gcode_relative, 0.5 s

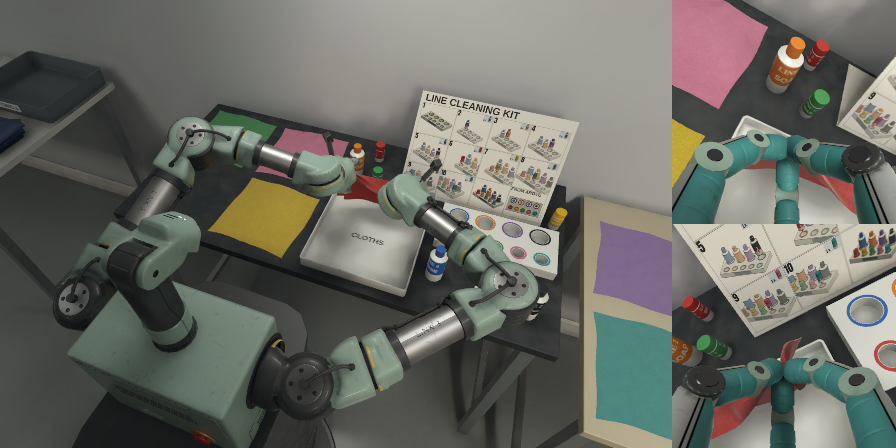R 629 -268 160, 77 -5 -64, -56 -54 -63, 2, tips 0 -9 144, 7 4 144, -9 4 144. L 631 -74 162, 77 4 -64, 56 -55 62, 1, tips 0 8 143, 6 0 142, -11 -3 144. Base. Camera -173 -342 946, 61 22 -76, 35 -94 0

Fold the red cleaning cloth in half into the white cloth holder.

T1 G91 G1 X0.1 Y-0.9 Z-18.6 A0.0 B0.0 C0.0 S0.0
T2 G91 G1 X-0.6 Y-0.3 Z-19.0 A0.0 B0.0 C0.0 S18.9
